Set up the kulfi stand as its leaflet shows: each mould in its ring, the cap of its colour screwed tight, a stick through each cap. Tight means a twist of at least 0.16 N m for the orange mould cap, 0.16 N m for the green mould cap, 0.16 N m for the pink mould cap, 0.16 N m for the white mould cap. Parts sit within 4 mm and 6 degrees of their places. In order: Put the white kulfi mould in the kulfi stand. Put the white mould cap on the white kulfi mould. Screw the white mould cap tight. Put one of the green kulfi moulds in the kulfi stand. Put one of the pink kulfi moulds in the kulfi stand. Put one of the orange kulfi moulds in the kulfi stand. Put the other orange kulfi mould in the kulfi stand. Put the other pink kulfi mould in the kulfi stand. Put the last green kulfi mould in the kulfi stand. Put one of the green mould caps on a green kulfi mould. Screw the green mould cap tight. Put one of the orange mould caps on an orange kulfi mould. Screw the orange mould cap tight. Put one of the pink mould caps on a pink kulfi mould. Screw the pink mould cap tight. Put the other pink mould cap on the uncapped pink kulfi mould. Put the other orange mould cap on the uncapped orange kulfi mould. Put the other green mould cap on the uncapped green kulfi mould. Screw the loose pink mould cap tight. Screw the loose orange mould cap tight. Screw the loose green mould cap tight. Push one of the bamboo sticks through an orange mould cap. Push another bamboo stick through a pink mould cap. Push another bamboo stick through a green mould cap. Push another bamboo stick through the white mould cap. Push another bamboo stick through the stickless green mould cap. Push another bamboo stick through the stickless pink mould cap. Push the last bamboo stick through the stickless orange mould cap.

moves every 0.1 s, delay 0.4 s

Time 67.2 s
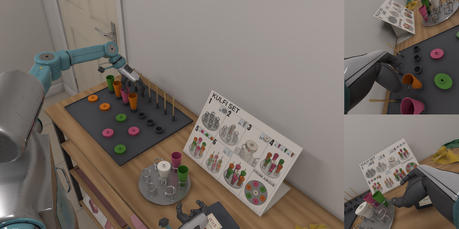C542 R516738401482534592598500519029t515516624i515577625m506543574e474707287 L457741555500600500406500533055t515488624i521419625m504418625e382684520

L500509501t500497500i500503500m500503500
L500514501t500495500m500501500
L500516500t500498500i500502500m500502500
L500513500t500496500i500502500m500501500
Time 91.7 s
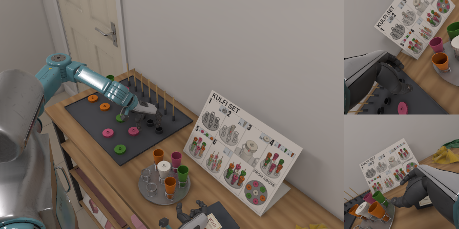C542 R516738401482534592598500519029t515516624i515577625m506543574e474707287 L478735492501600501408502462054t515488624i521419625m504418625e393685520

L479504551500501500500
L479504551
L479504551
L479504551500500500500
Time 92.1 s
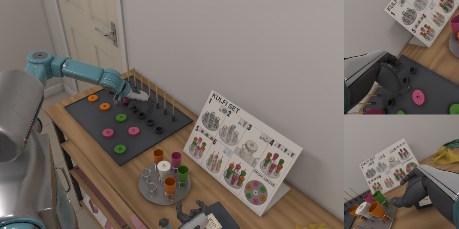C542 R516738401482534592598500519029t515516624i515577625m506543574e474707287 L469737514500600501407501462054t515488624i521418625m504418625e376682520

L479504551
L479504551
L479505550500501500500
L481504546
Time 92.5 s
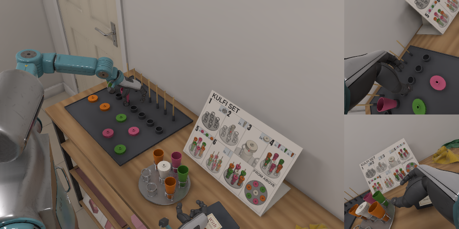C542 R516738401482534592598500519029t515516624i515577625m506543574e474707287 L460738536500600500407500463054t515488624i521418625m504418625e366680519

L484503539
L489502527
L493502517
L497501508
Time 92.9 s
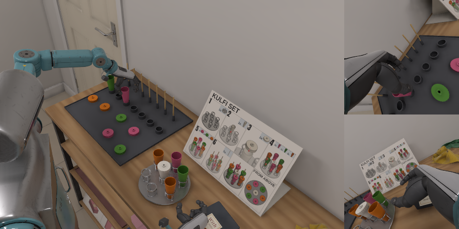C542 R516738401482534592598500519029t515516624i515577625m506543574e474707287 L450740557501600499407500463054t515488624i521418625m504418625e364679518

hold
L500500500
hold
hold
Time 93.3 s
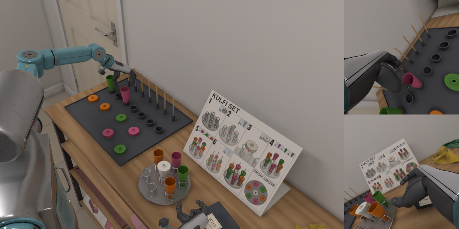C542 R516738401482534592598500519029t515516624i515577625m506543574e474707287 L446741568501600500407500464054t515488624i521418625m504418625e366680519

L500504500
L499508500t500497500i500503500m500503500
L499514500t501495500m500502500
L500516500t500498500i500502500m500502500
L500514500t500496500i500502500m500501500
L500509500t500501500i500501500
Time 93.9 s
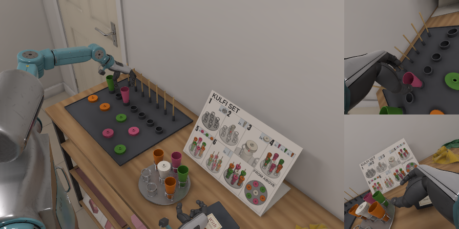C542 R516738401482534592598500519029t515516624i515577625m506543574e474707287 L446742568500600500407500464054t515488624i521418625m504418625e367680519

hold
L500502500
Lt500497500i500503500m500503500
Lt500495500i500505500m500505500
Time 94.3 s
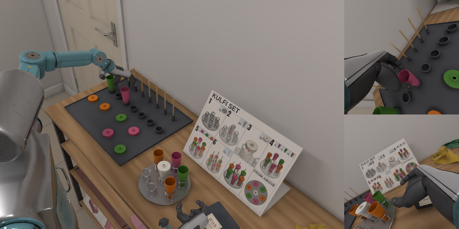C542 R516738401482534592598500519029t515516624i515577625m506543574e474707287 L446748568500600500407500464048t515484624i521421625m504421625e368681519

Li500505500m500505500
Lt500496500i500505500m500505500
Lt500496500i500505500m500505500
Lt500496500i500505500m500505500
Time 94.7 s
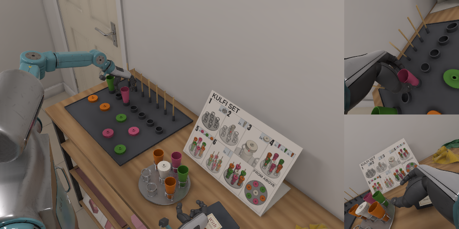C542 R516738401482534592598500519029t515516624i515577625m506543574e474707287 L446749568500600500407500464046t515484624i521423625m504422625e368682519

Lt500499500i500501500m500501500
Lt500494499i500503499m500501499
Lt501489498i500506499m500502499
Lt501485497i500508498m500504498
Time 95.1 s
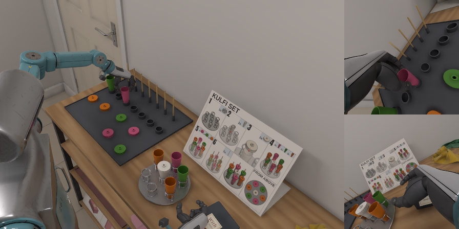C542 R516738401482534592598500519029t515516624i515577625m506543574e474707287 L446749568500600500407500464037t515480625i521428626m504428626e368682519

Lt501487497
L500499500t501486497i499510498m500506499
L500494500
L500488500
L500479498500501500500
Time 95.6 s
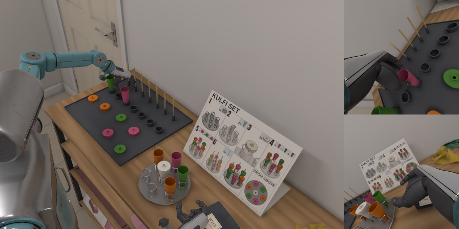C542 R516738401482534592598500519029t515516624i515577625m506543574e474707287 L446749568500600500407500464035t515479624i522429626m504428625e368682519

L501473495500502500500
L504473485500504500500
L507477475500506501500
L511485463500509500500
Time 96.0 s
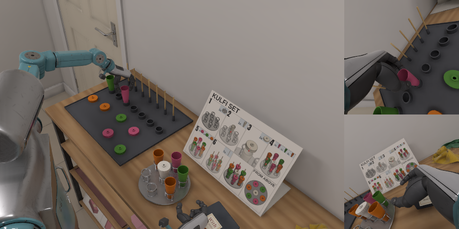C542 R516738401482534592598500519029t515516624i515577625m506543574e474707287 L446746568500600500407500464034t515479624i521429625m503429626e367681519

L513493453500512500500
L514498447500514500500
L515500446499515500500
L515501446499514500500
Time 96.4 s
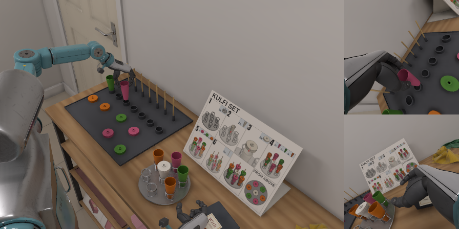C542 R516738401482534592598500519029t515516624i515577625m506543574e474707287 L447736562500600500405500469034t515479624i521429626m503429626e364679518

L515501445499514500500
L515500445500515500500
L515500445499515500500
L515501446499514500500
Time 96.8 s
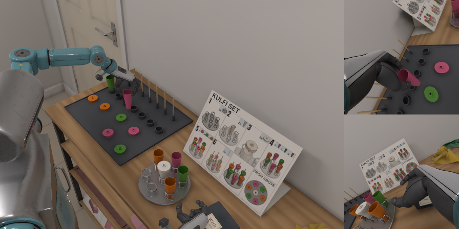C542 R516738401482534592598500519029t515516624i515577625m506543574e474707287 L453734541500600501401500488034t515479624i521429626m503429626e362678518

L515501446500514500500
L515500445500514500500
L515500445499514500500
L515500445499514500500e530507503
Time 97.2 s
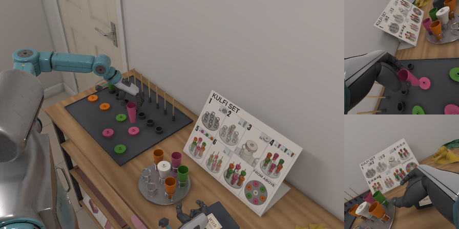C542 R516738401482534592598500519029t515516624i515577625m506543574e474707287 L460734517500600500400500509034t515479624i521429626m503429626e365679518

L515501446499515500500t500487497m501506498
L515500446500515500500
L514500445500514500500
L514500445500514500500
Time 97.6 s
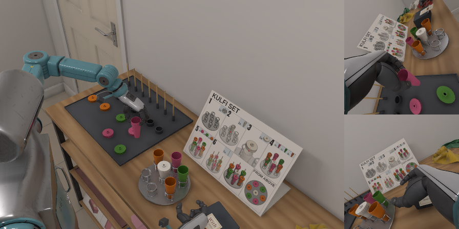C542 R516738401482534592598500519029t515516624i515577625m506543574e474707287 L466734494500600501404500529034t515479624i521429626m503429626e374683520

L515500446499514500500
L515501446499514500500e547506487
L515501447500514500500
L513500451500513499500
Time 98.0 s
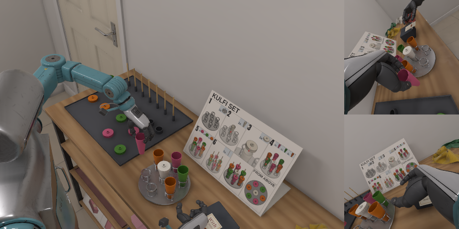C542 R516738401482534592598500519029t515516624i515577625m506543574e474707287 L473734471500600501413500549035t515479624i521430625m504429625e390686520

L511500459500511499500
L508500471500508500500
L505500482499505500500
L502500491
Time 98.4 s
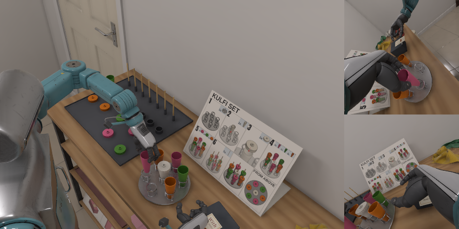C542 R516738401482534592598500519029t515516624i515577625m506543574e474707287 L479735448500600500425499566035t515479624i521430625m504429625e410690514

hold
hold
hold
L500502500
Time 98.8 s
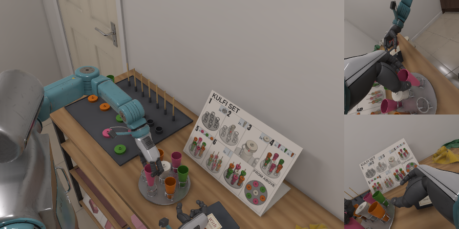C542 R516738401482534592598500519029t515516624i515577625m506543574e474707287 L483735434500600500434500575035t515479624i521430625m504429625e422692508

L500505500
L500510500499500500500
L500514500
L500517501
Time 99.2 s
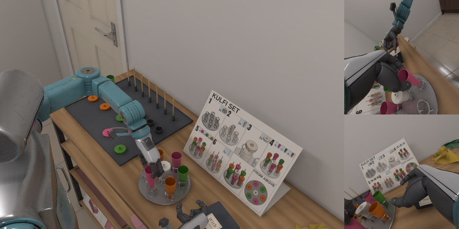C542 R516738401482534592598500519029t515516624i515577625m506543574e474707287 L483735434500600500434500575035t515479624i521430625m504429625e422692508

L500518500
L500515500
L500510500
L500505500
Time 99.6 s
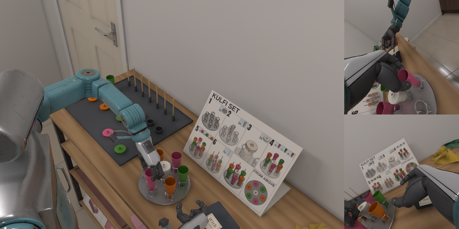C542 R516738401482534592598500519029t515516624i515577625m506543574e474707287 L483739434500600499434501575035t515479624i521430625m504429625e422694508

hold
L500500500
hold
hold
